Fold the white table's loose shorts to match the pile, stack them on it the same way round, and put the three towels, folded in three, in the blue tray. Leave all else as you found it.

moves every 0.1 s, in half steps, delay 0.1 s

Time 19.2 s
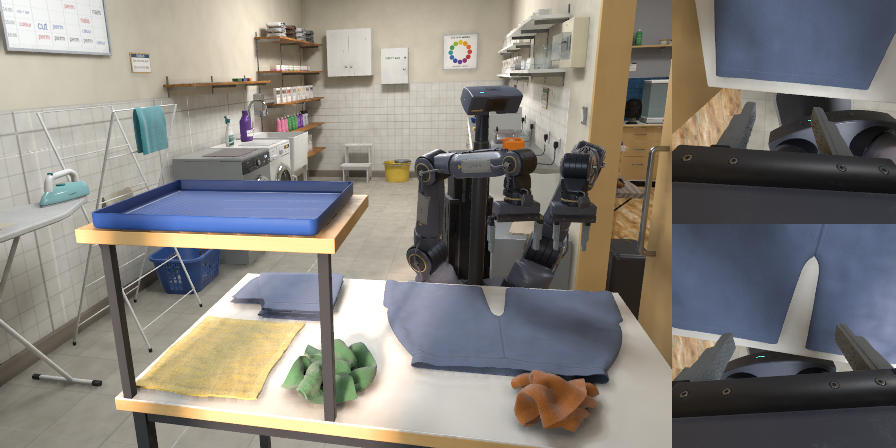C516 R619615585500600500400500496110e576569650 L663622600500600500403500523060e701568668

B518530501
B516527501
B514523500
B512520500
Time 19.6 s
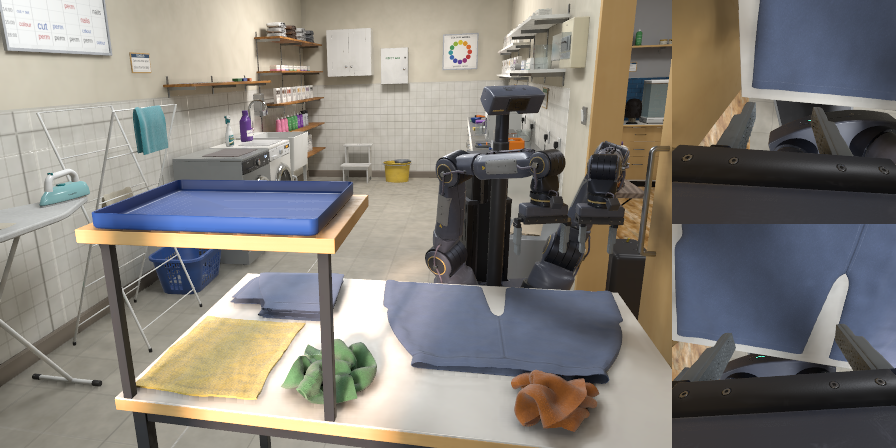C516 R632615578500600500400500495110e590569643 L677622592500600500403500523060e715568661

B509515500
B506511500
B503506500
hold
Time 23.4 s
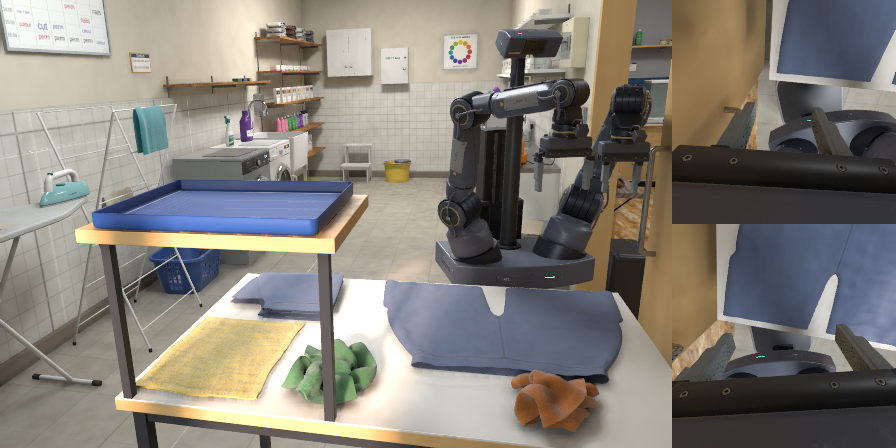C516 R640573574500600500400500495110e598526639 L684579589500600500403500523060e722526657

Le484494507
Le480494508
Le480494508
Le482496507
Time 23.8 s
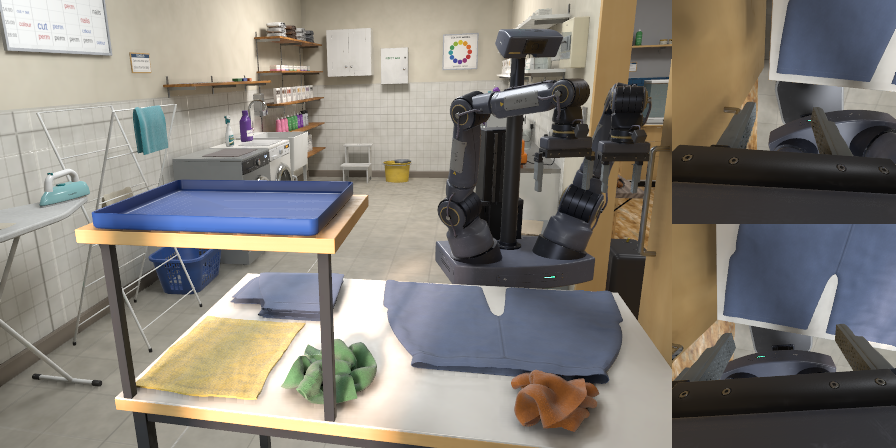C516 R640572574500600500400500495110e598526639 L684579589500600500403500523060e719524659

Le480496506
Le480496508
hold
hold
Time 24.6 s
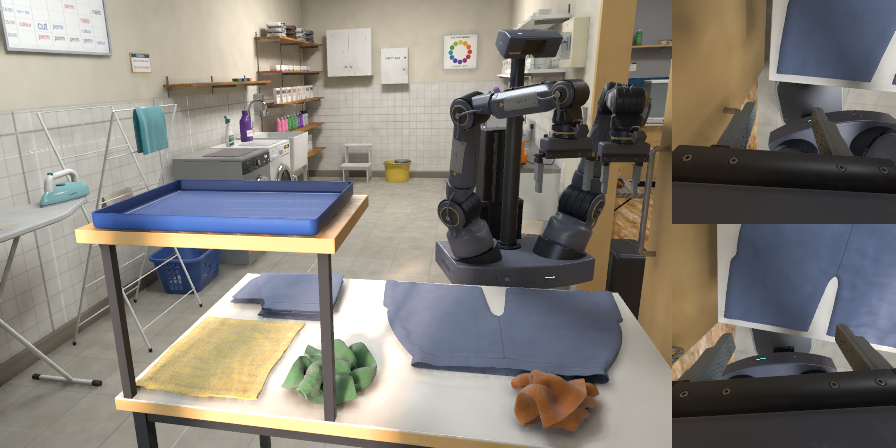C516 R640573572500600498400500496110e598526639 L684580589500600500403500523060e714523661

R492534435486504501484 L499540504
R491540427484506501500 L499546504
R490542425484506501491 L499546504500500500497e494498501
R490542423482506501500 L499546504
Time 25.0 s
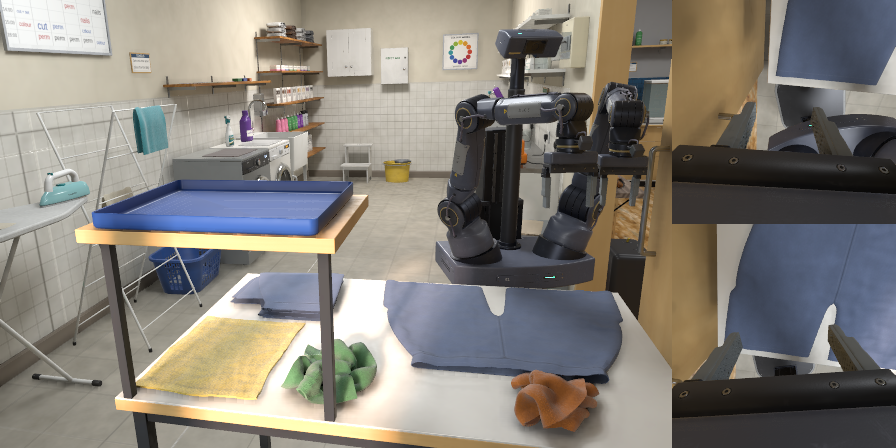C516 R638581558499599489400499500088e600528634 L684589589500600500403500523060e715523661

R490542423482506501493 L499548504
R490542423482506501500 L502548502
R490542423482506501493 L500548502
R490542425482506501500 L499546504
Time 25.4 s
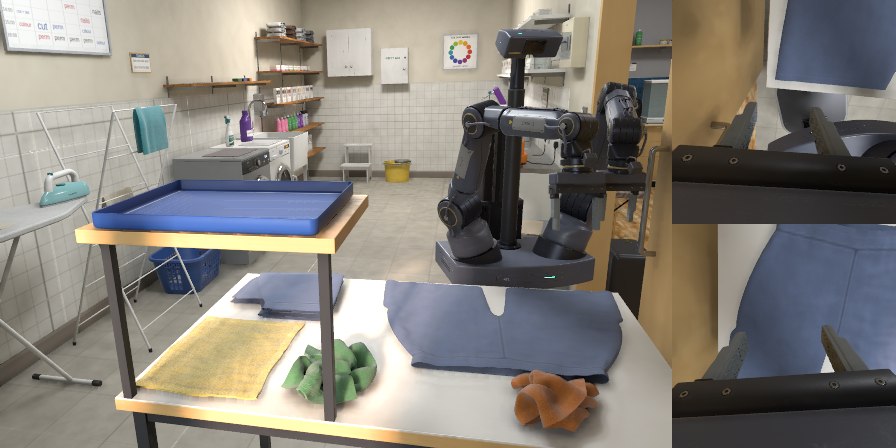C516 R636591541498597476400499504074e603532627 L684599589500600500403500523057e713523660

R489540427482506501493 L499546504
R492540425482506501500 L499546504
R490542423482506501493 L499546504500502500497
R490540425482506501500 L500546502500502500497
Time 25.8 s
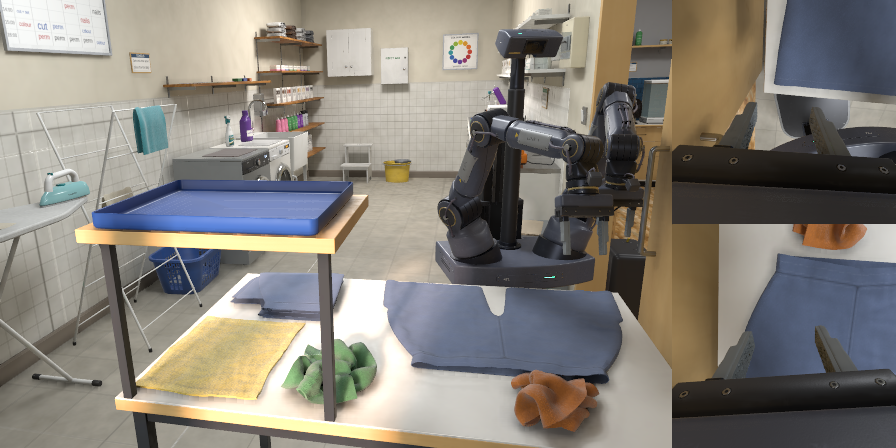C516 R635600524496593464400499509060e607537619 L684610589500600500403500523057e712523658

R489540427482506501493 L500546502
R491544429481506503500 L499546504
R489552431483506503500 L499548504
R489558439490504500500 L500548502
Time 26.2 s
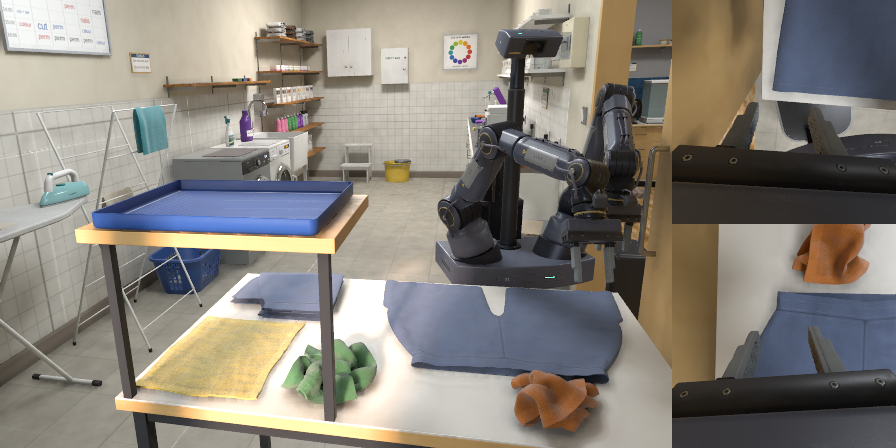C516 R633610508493588453401499514052e611545610 L684620590500600500403500523054e709524654

R489564449 L499548504
R490572455 L499548504
R489572459 L500546502
R489572461 L499546504
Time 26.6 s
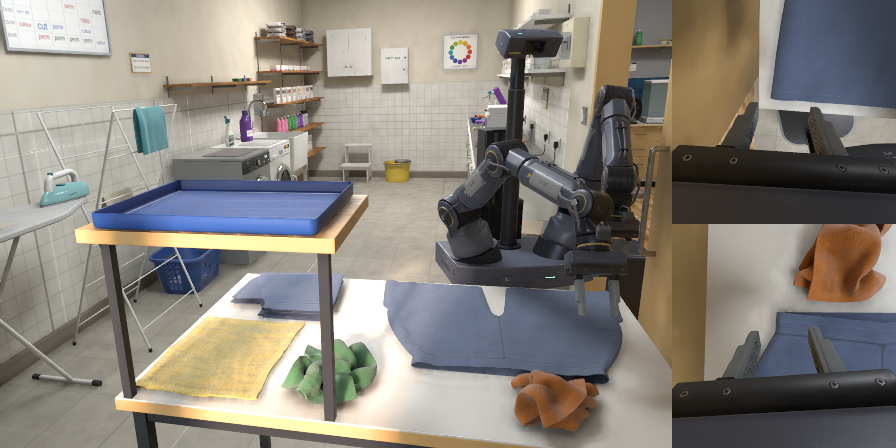C516 R631624497493587451401500515052e613556601 L684631590500600500403500523054e706525649

R490566466 L500540502
R493552474 L499532504e481506480
R495532483 L500520502e484504487
R499514494 L500510502
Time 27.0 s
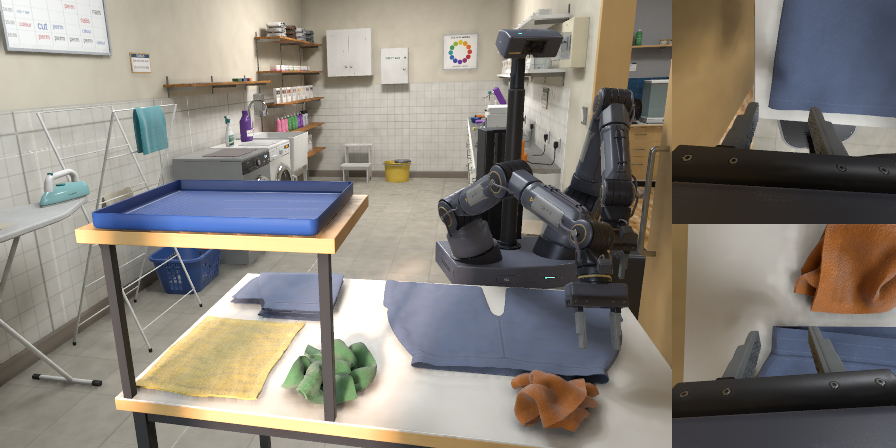C516 R629637490493587451401500515052e614568593 L684639590500600500403500523054e703526644

hold
hold
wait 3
R499498504
hold
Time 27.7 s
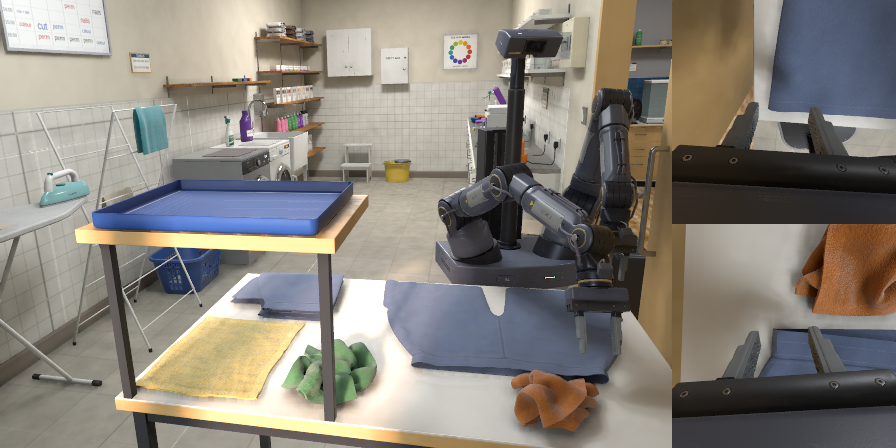C516 R629639489493587451401500515052e614570592 L684640590500600500403500523054e702526643

R499496504
hold
hold
hold
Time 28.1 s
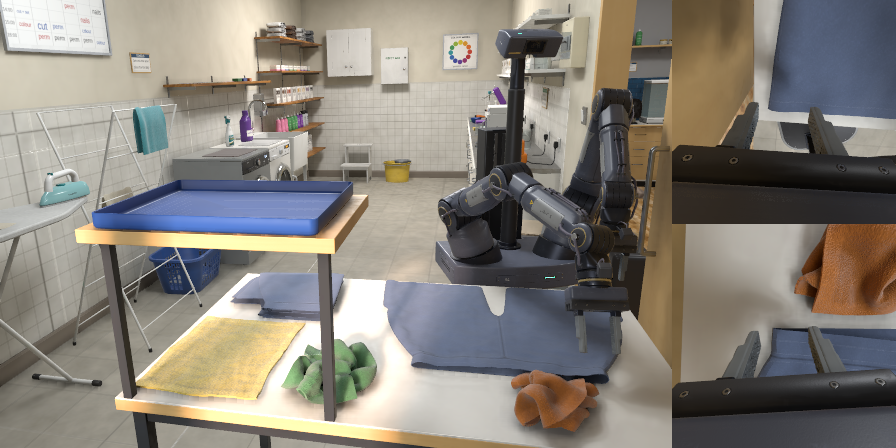C516 R629638490493587451401500515052e614570593 L684640590500600500403500523054e702526643

R500510502 L500510502
R500522502 L500522502
R498532502 L500532502
R498532502 L500534502
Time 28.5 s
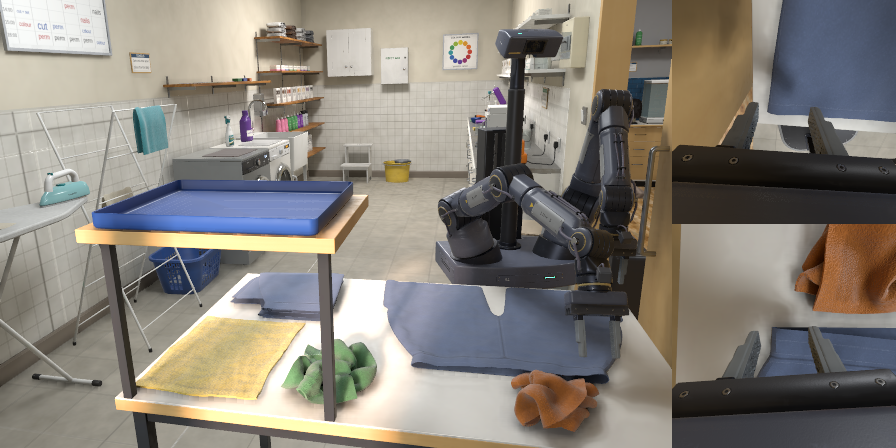C516 R629642490493587451401500515052e614571592 L684643590500600500403500523054e701527642

R500534502 L500534502
R502534502 L500532502
R499532504 L502532502
R500524502 L500526502
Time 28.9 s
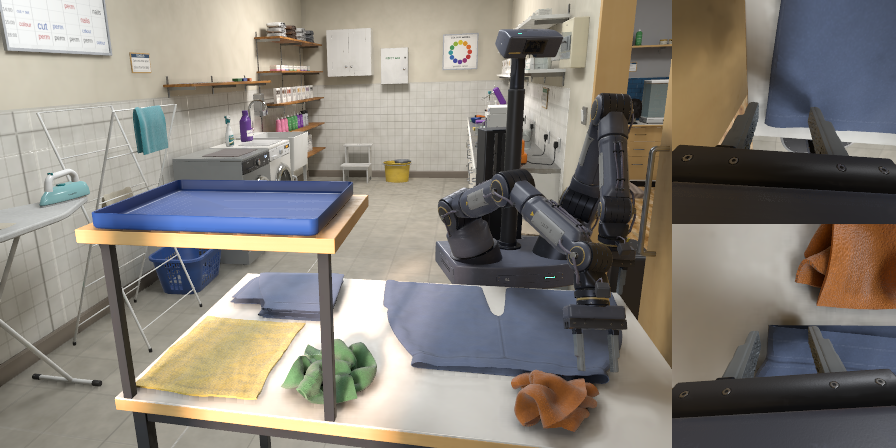C516 R629650490493587451401500515052e615574591 L684651590500600500403500523054e698529636

R500514502 L500516502
hold
hold
hold
R500504502 L500504502
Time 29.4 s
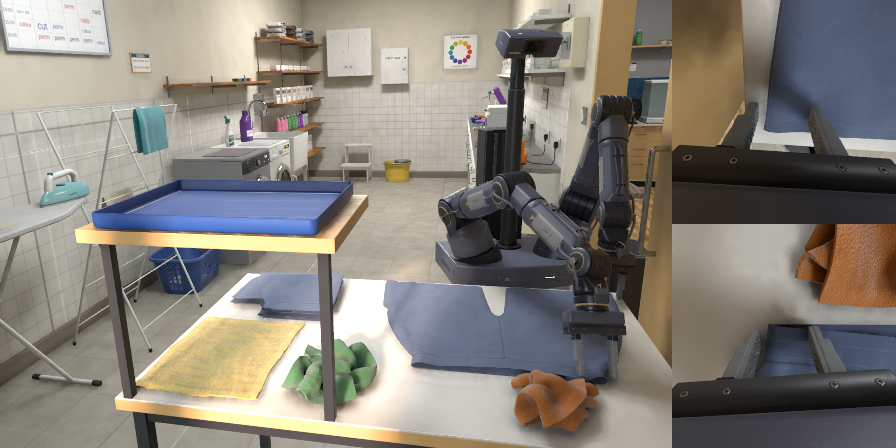C516 R629652489492587451401500515052e615575590 L684654590500600500403500523054e697531633

R500506502500500500494 L500506502498500500492
hold
hold
hold
R502506502500500498497
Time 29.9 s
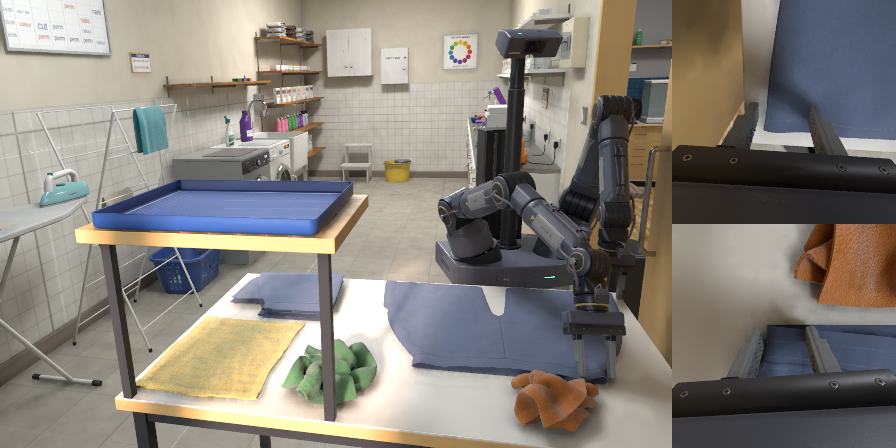C516 R629652489492586450401499515046e615575590 L684654590499600499403499523054e697531633

L504506501500500498497
hold
hold
R502506502500500498495 L504504501499500496494
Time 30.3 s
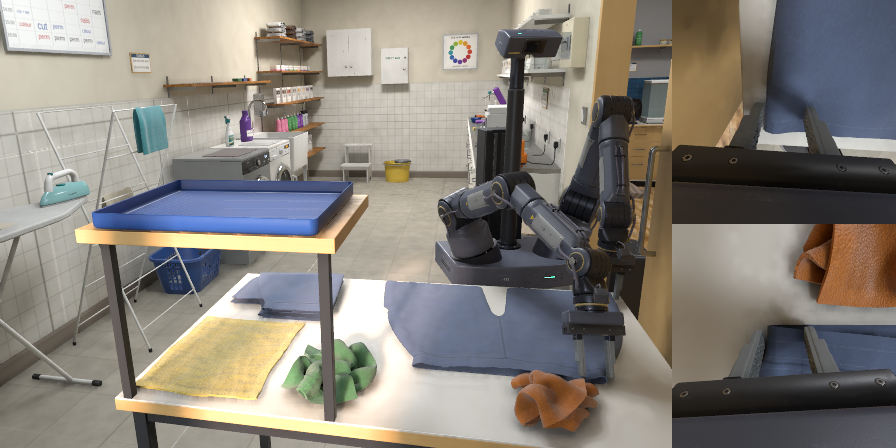C516 R628652489492586450401500515043e615575590 L683654590499600500403499524044e698531633

hold
R504506503500500498492 L504506503500500498493
hold
hold
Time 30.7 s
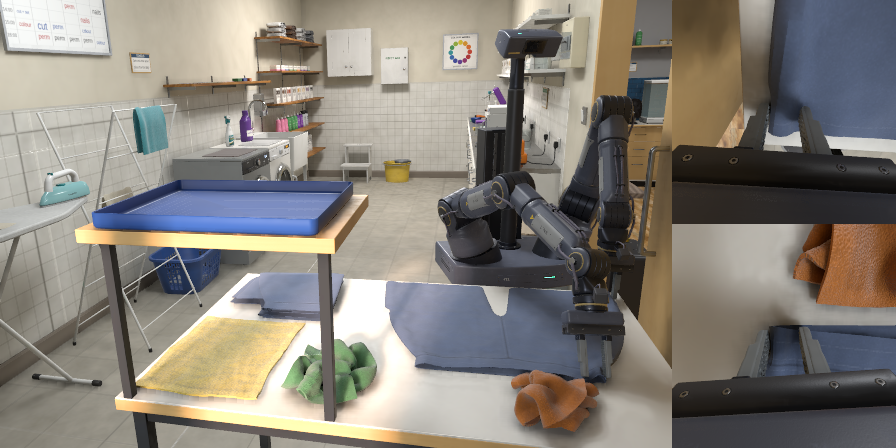C516 R628652490492586450401500515031e615575591 L683654590499600500403499524031e697531633

hold
R504506503502498498494 L504506503500500498493
hold
hold
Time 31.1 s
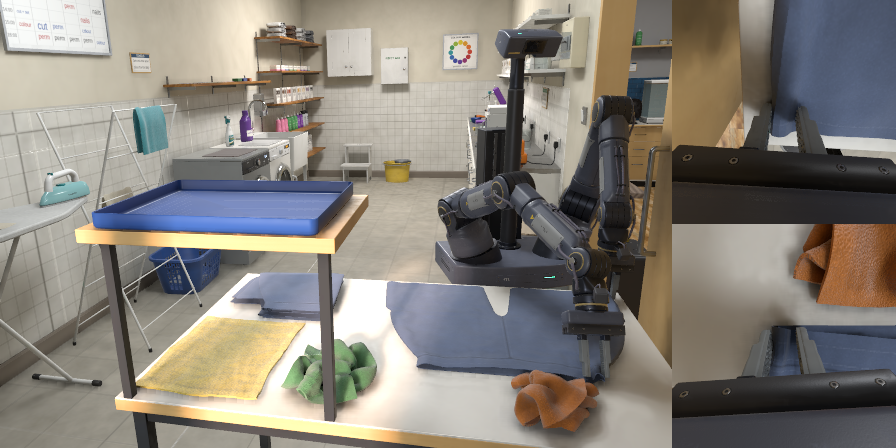C516 R629652490492586450401500515026e615575590 L683654590499600500403499524025e698531633

R502506502500500500493 L504506503499500496493
hold
R502506502500500498493 L506506503500500498493
hold
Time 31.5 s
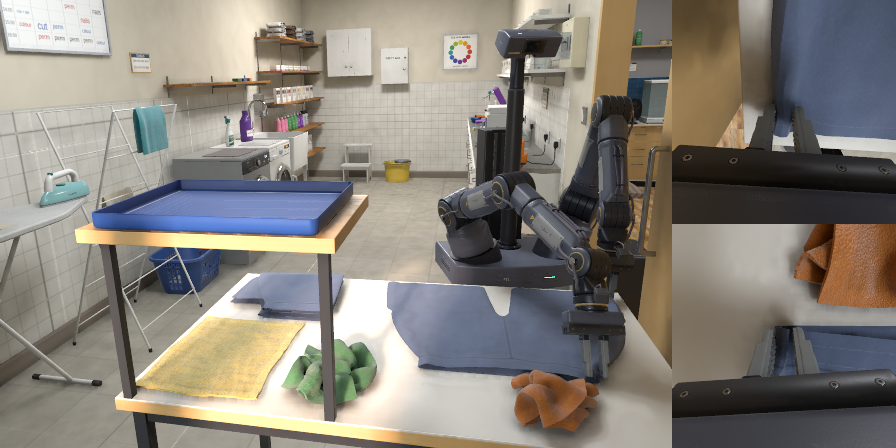C516 R629652490492586450401499515019e615575590 L683654590499600499403499524018e697531633

R502506502
L504506503
R502506502500500500495 L504506503500500498493
hold
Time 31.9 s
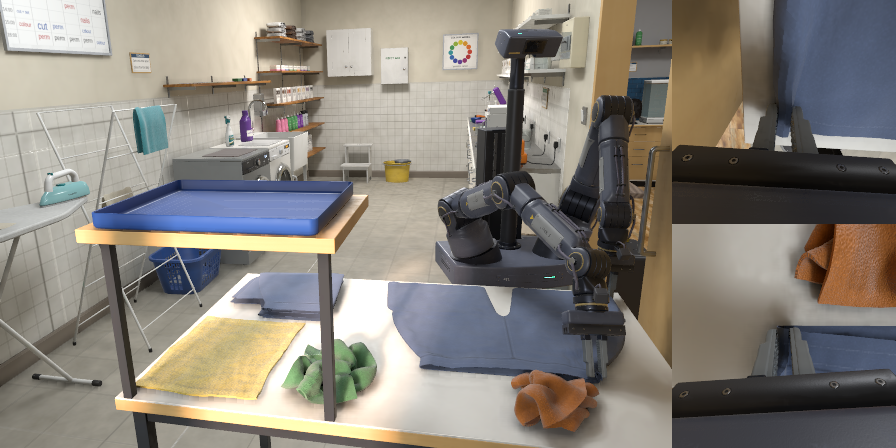C516 R629652490493586450401500515013e615575590 L683654590499600500403499524014e697531633

hold
hold
L506506503500500498494
hold
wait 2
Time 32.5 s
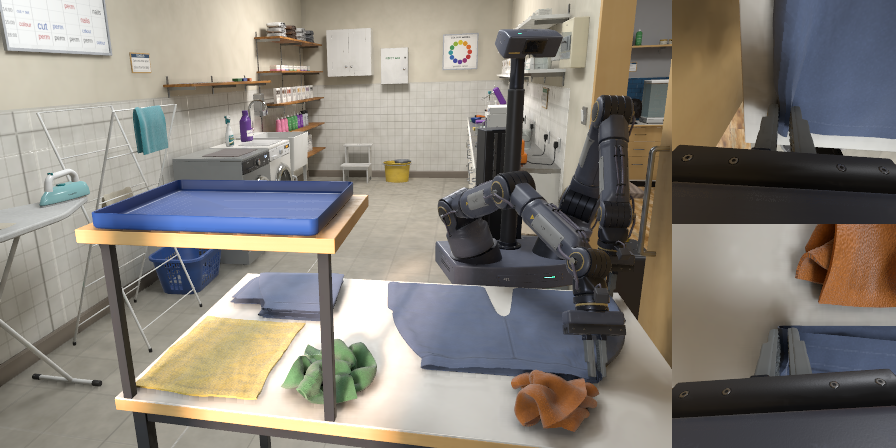C516 R629652489493586450401500515009e615575591 L683653590499600500403499524011e698531633

L504508503
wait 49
R499502504 L502498502
R497496504 L497486504
R495488505 L491470504500500498495
R495480505 L489458506
R495476505 L485450505
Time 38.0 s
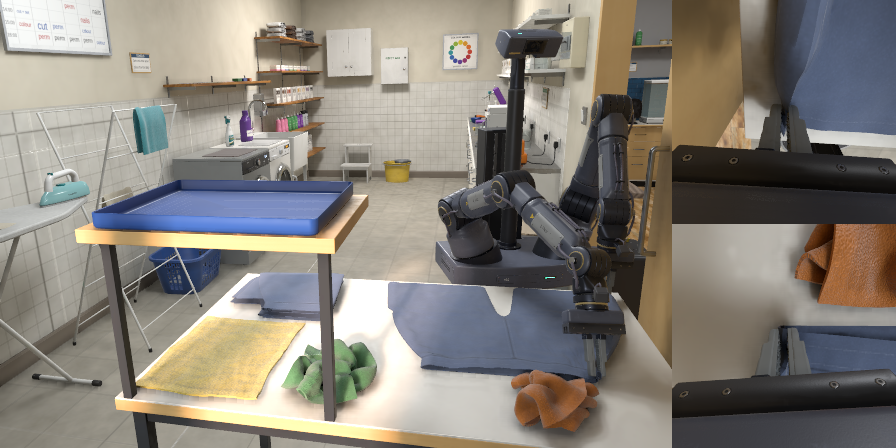C516 R629651490493586450401500515008e615574591 L683650590500600500403500524005e698530636

R495474505500500500495 L483450505
R493476505 L480450506
R493476503 L478452508500500500490
R493478505500500498500 L476456508
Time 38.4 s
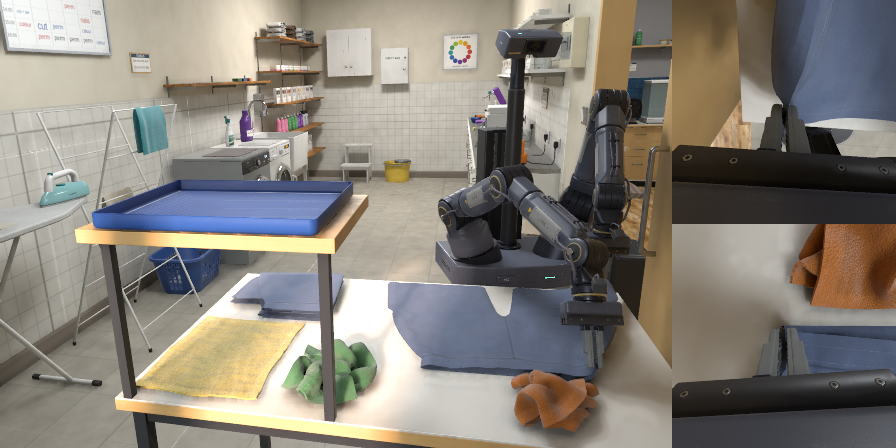C516 R627646490493587450401500515006e614571592 L679640591500600500403500524004e700526644

R493478505501500496500 L474458507
R491476504499498494500 L470456509
R493476503498498491500 L468458510
R493478505500498492500 L466460510
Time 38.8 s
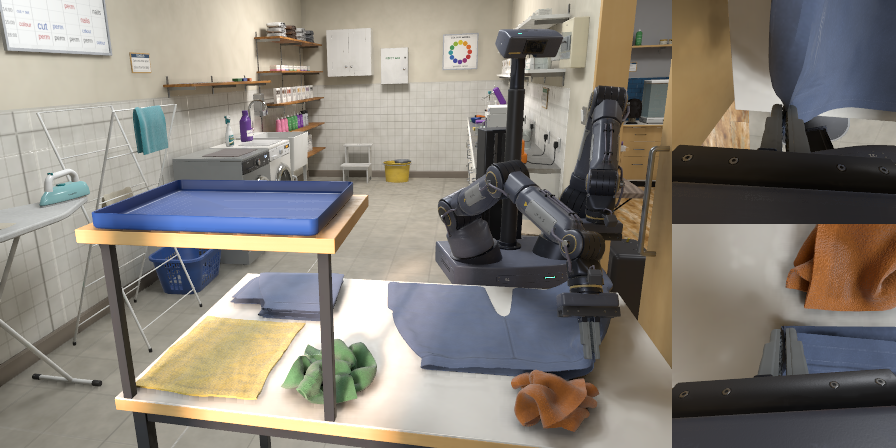C516 R626642491495587451401502514004e611568593 L674631592500600500403500524003e701525649

R491478504500498492500 L466462510
R491480504500498490500 L466462510
R491478504500498490500 L467462512
R491478504500498492500 L465462512
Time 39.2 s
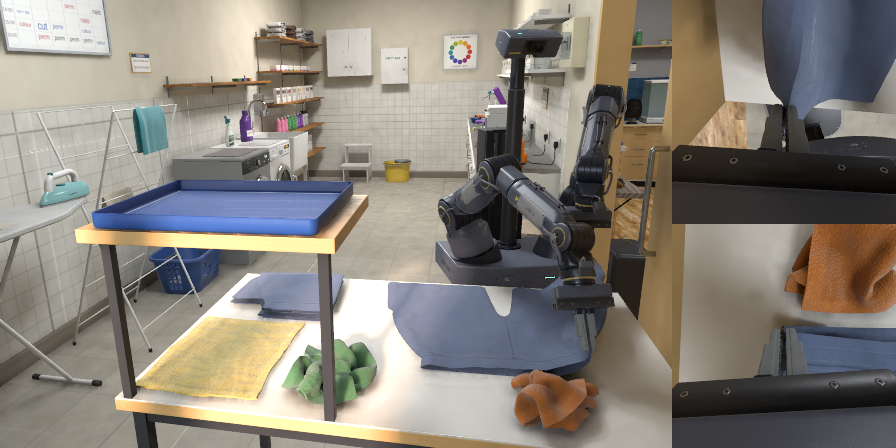C516 R624637491501587450401509513004e606564594 L666622594500600500403500524003e701524652

R491480502498498491500 L468464510
R495484503499498494500 L474470507
R495488503499498496500 L480478506
R498492502 L491490504
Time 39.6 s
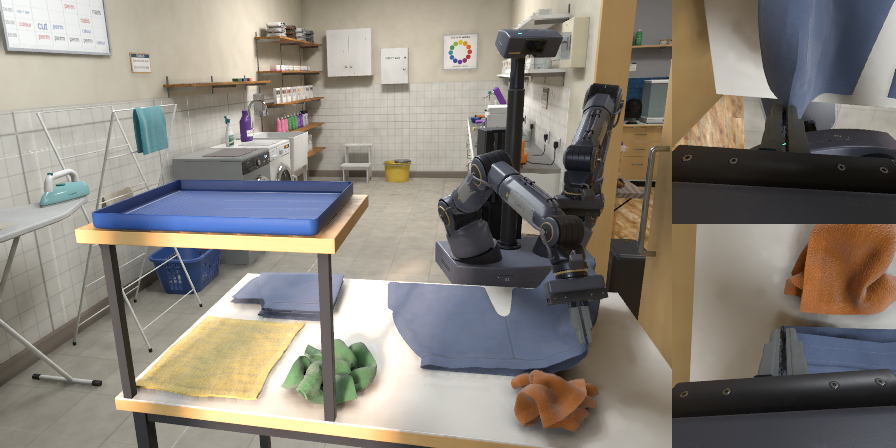C516 R622633492507586450402515511004e602562595 L659615595500600500403500524003e700523654

R500496502500500498500
hold
hold
hold
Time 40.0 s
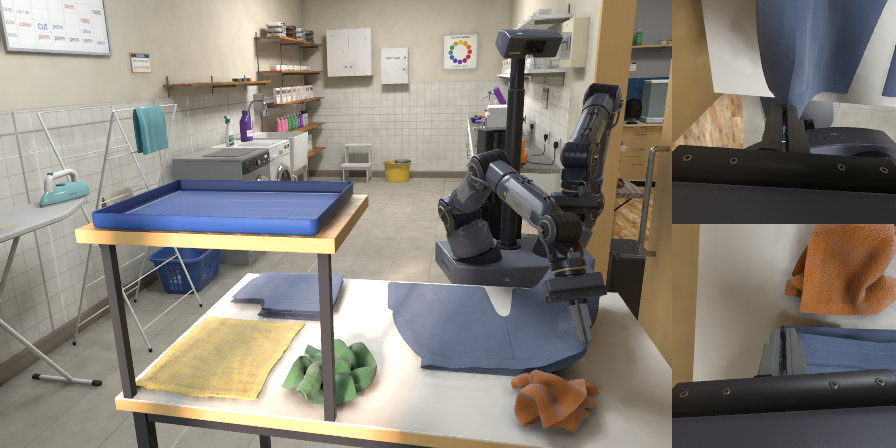C516 R622633492508586450402516511004e601562595 L658614595500600500403500524003e700523654

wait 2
B499495500
B496486500
B492473500
B488462500
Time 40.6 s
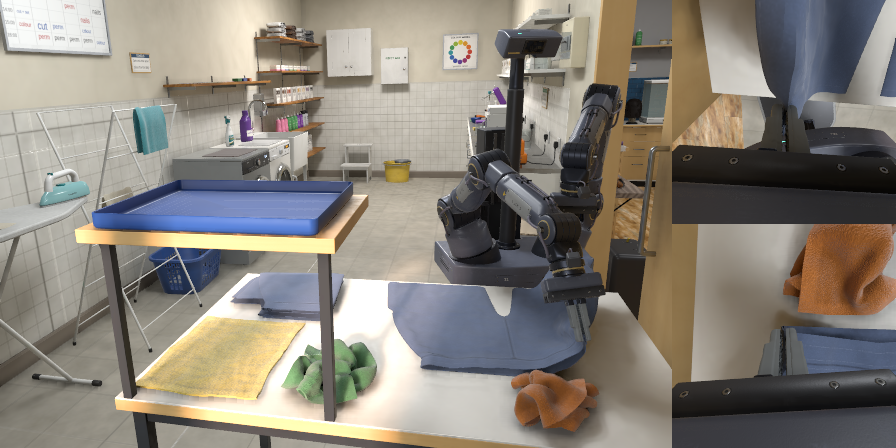C516 R621633492508586450402515511004e599562596 L656614596500600500403500524003e697523655

R493498503 B485452500
B483446500
B482440500
B482438500
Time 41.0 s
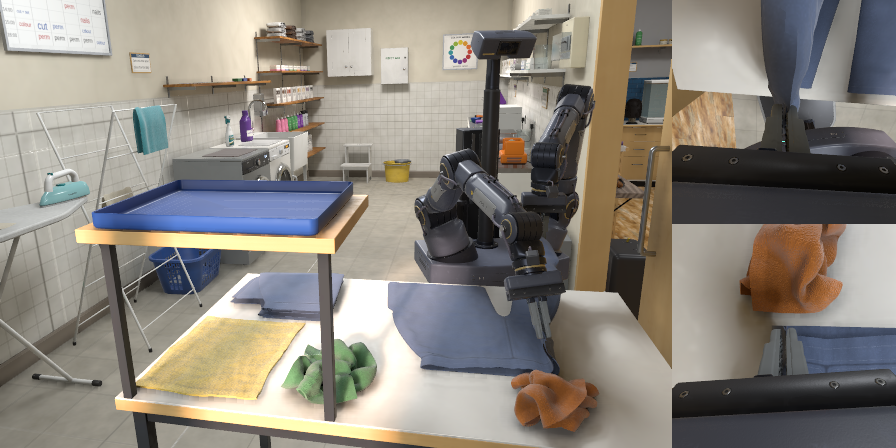C516 R600633498508586450402516511004e579562601 L637614601500600500403500524003e678523660

B482439500
B482441501
B484446501
B487456500
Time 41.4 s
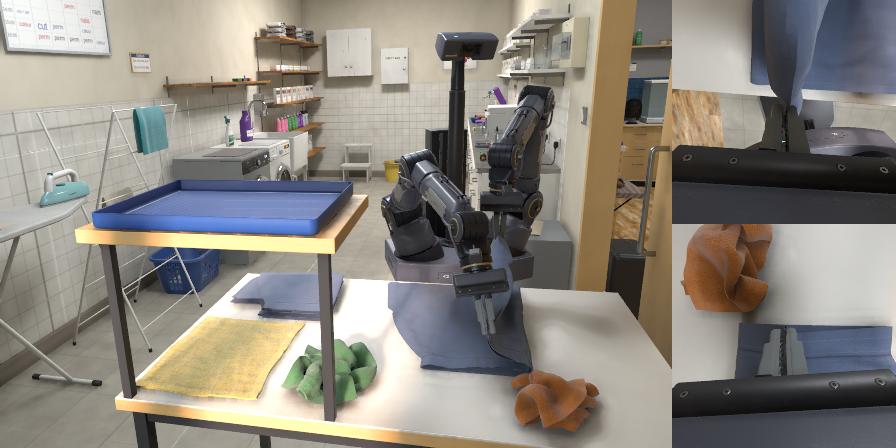C516 R574633504508586450402516511004e553562608 L610614608500600500403500524003e651523667

B489464500
B493476500
B496488500
hold
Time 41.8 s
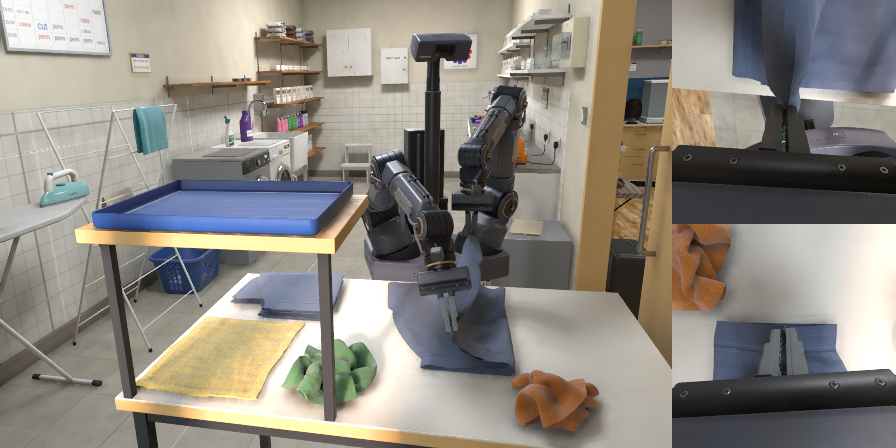C516 R558633508509586450402516511004e537562611 L593614612500600500403500524003e635523671

L504498503
hold
hold
hold
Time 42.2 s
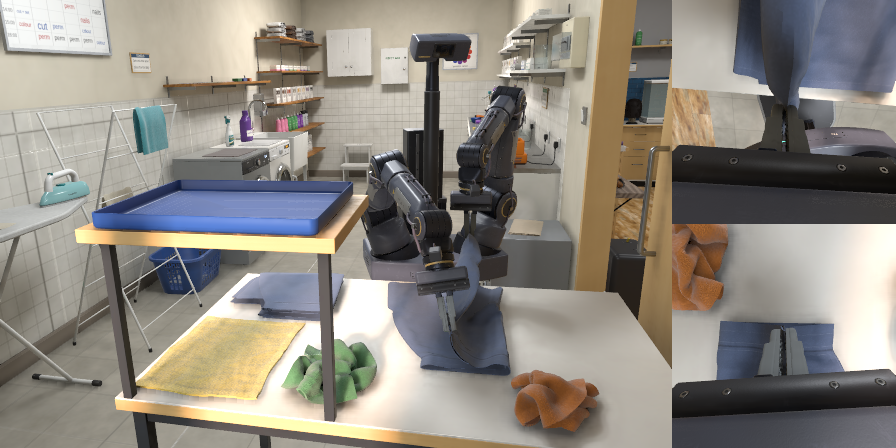C516 R557633508508586450402516511004e536562612 L593614612500600500403500523003e635523671

hold
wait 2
R500500502498500498500 L493502505
R497502504499498494500 L482508507
R495506503498498491500 L468516510
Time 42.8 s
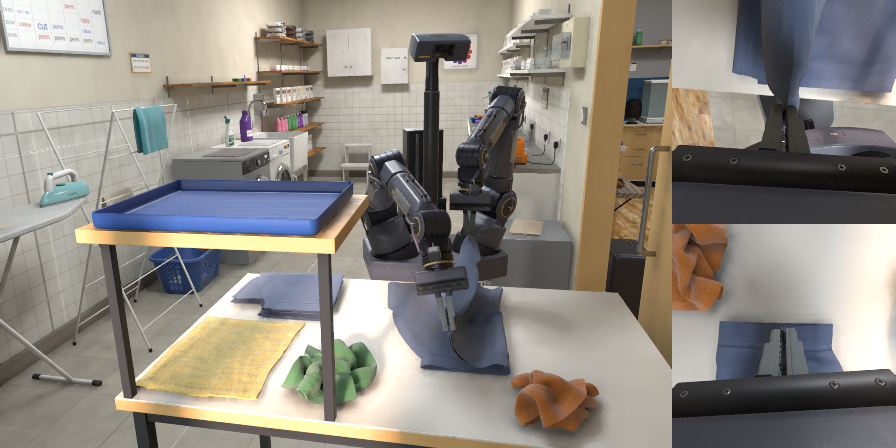C516 R557633508509586450402516511004e536562612 L593614612500600500403500523003e634523671

R493510503496496487500 L457520512
R493512505497496485500 L455522514
R491510502497496485500 L455522514
R495510503498496487500 L455524514
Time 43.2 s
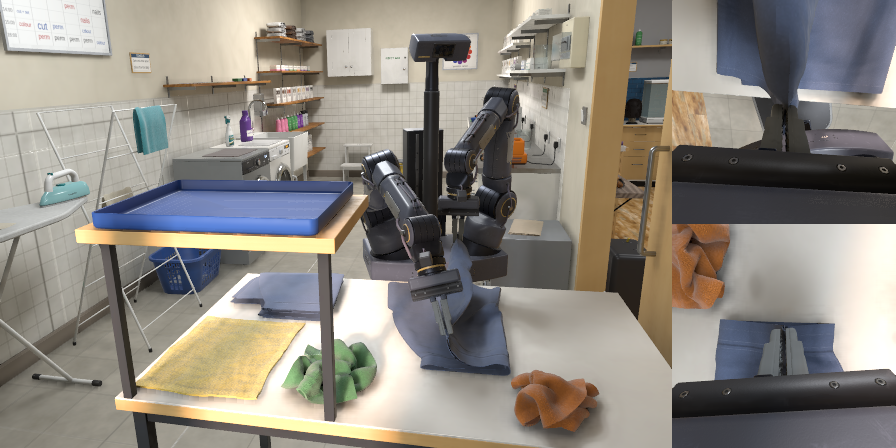C516 R556635509517584449403524508004e530562612 L584618614500600500403500523003e628524669

R493512503498496487500 L453524513
R493510505497498485500 L455524514
R493510505497498485500 L455524514
R495510505497496485500 L453526513
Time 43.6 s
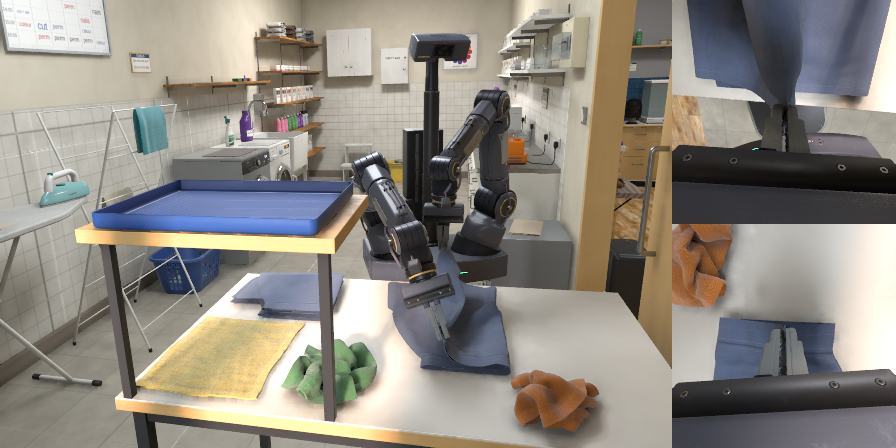C516 R554638509526581448406534506004e523563612 L575624616500600500403500523003e621525667

R495510503496496487500 L455526512
R493510503497496485500 L457528512
R493510505497496485500 L457528512
R493512505497496485500 L457532512
